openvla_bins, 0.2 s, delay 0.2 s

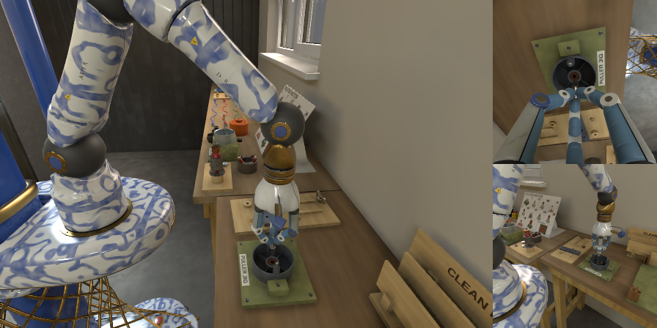R 59 157 531, -1 89 46, -83 -27 50, 3, tips 0 -8 146, 9 5 146, -9 5 147. Base. Camera 479, 0 -89 -46

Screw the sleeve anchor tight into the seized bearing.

129 131 125 130 128 128 0 128 128 128 128 128 128 128 128 128 128 128 128
